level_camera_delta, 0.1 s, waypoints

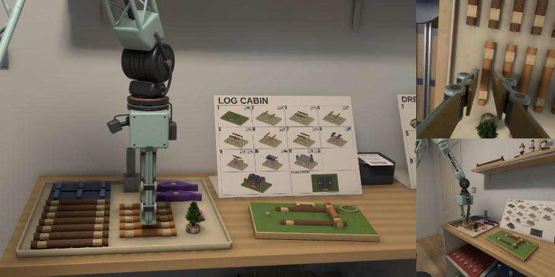R -121 467 1129, 0 100 0, -16 0 99, 26. Base. Camera 1355, 1 25 97, 100 -3 0

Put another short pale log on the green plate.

R501535501500498500500 B500500500
